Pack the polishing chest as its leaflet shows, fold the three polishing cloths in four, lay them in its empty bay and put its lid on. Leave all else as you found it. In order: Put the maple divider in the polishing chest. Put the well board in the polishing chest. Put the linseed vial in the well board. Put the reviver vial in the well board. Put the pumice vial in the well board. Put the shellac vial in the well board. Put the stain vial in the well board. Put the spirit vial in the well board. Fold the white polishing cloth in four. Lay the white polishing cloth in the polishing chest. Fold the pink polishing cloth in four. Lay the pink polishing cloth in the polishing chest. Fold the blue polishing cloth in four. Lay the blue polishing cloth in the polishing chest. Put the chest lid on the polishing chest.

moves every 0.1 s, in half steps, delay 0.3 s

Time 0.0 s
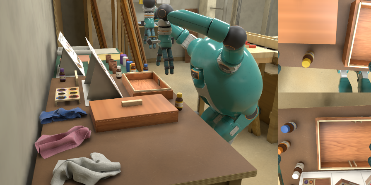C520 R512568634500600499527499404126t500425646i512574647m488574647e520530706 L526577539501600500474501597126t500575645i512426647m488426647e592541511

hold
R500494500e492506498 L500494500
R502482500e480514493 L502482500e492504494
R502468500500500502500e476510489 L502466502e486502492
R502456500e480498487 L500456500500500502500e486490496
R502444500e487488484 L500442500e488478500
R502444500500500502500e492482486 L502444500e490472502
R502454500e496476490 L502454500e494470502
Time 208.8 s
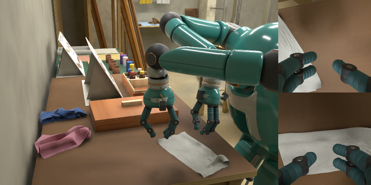C520 R552608451483597484548494412024t500479646i512520647m488520646e529529524 L515600428506600499400506507023t500521645i512481646m488480647e574540388

R491502524498498504500 L507510532500536498500
R493502522498498504500 L509512534500536498500
R491500522496500502500 L509512536500536498500
R491502522496500502500 L511512538500536498500
R491502524498498504500 L513514538502536498500
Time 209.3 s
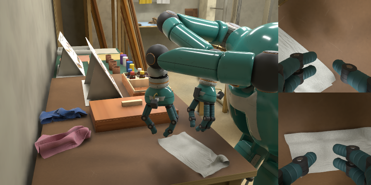C520 R550608457480596481549493413024t500479646i512520647m488520646e527528531 L516602436507600497408507538023t500521645i512481646m488480647e571542391

R491502522498498504500 L513514538502536498500e489500516
R489504522 L515514541500536498500
R489504522498500502500 L513512542500536498500
R487504524498500504500 L513516542502536498500
R489502522498498504500 L513514538502534498500
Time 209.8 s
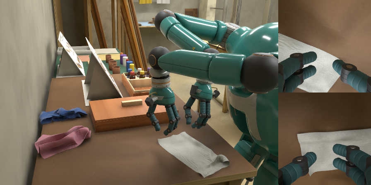C520 R547609463477595478550492414024t500479646i512520647m488520646e525528537 L520606447507600495428508569023t500521645i512481646m488480647e567543396

R491504516498498502500 L511512532500528498500
R494504512498500502500 L509508524500520500500
L504504512500510500500
L502502502500504500500
hold
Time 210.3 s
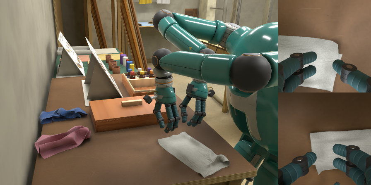C520 R544610468475594476551491414024t500479646i512520647m488520646e524528543 L523609457507600494450509586023t500521645i512481646m488480647e564545401

hold
R500504500 L500504502
R498510500 L500512502
R498518498 L502520504
R498520496e500508492 L504524506
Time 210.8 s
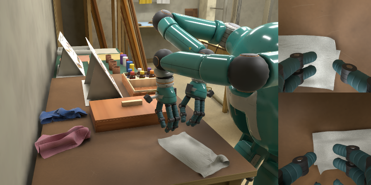C520 R544610468475594476550492414024t500479646i512520647m488520646e524528543 L523609457507600494452509587023t500521645i512481646m488480647e564545401

R498522496 L504524506
R498522496500498500500 L502524504
R498524498 L502526504
R498522498 L504524506
R498518498 L502520506
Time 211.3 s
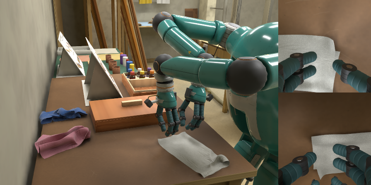C520 R543616467475594476551492414024t500479646i512520647m488520646e524532542 L524616459507600494452509587023t500521645i512481646m488480647e564549402

R498512498500500502500 L502514504
R500506498
L502502500
L500502500
hold
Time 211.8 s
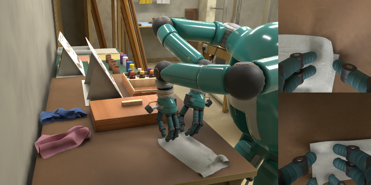C520 R543620467474594476551492415024t500479646i512520647m488520646e523535540 L524620460507600494452509587023t500521645i512481646m488480647e563551403

hold
R498502500 L500502500
R498504500 L500504500
R498504500 L500506498
R500504498 L502506498
